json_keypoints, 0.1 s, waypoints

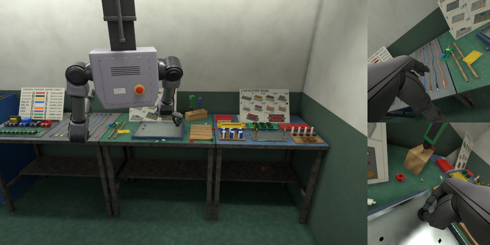R 587 -337 820, 3 -4 -100, 24 -97 5, 0, tips 14 39 122, 21 55 124, 5 43 73, -11 40 65, -27 38 58. L 461 309 1007, 0 0 -100, -100 0 0, 96, tips 15 12 123, 26 -105 124, 5 -106 125, -16 -106 122, -40 -102 103. Base. Camera -1136 -51 1599, 90 -18 -40, -20 -98 -1
{"right": {"points": [582.6, -331.4, 940.2, 584.3, -326.9, 819.9, 589.0, -346.3, 820.9], "thumb": [13.6, 39.2, 122.0], "index": [21.2, 55.5, 123.7], "middle": [5.0, 43.5, 72.9], "ring": [-11.4, 40.4, 64.6], "little": [-27.1, 37.6, 58.4]}, "left": {"points": [461.4, 308.5, 1127.3, 403.5, 308.5, 1007.3, 519.5, 308.6, 1007.4], "thumb": [15.0, 12.0, 123.1], "index": [25.9, -105.4, 124.4], "middle": [5.0, -106.2, 125.3], "ring": [-16.1, -106.3, 121.7], "little": [-39.7, -102.0, 103.2]}, "base": [0.0, 0.0, 0.000]}

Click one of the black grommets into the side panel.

{"right": {"points": [575.2, -329.6, 924.0, 575.9, -325.5, 803.6, 580.6, -344.9, 804.6], "thumb": [16.9, 50.1, 118.1], "index": [20.3, 43.2, 118.8], "middle": [5.0, 43.5, 69.9], "ring": [-11.4, 40.4, 61.6], "little": [-27.1, 37.6, 55.4]}, "left": {"points": [459.7, 309.7, 1126.8, 401.8, 309.6, 1006.8, 517.8, 309.7, 1006.8]}, "base": [0.1, -0.3, -0.001]}
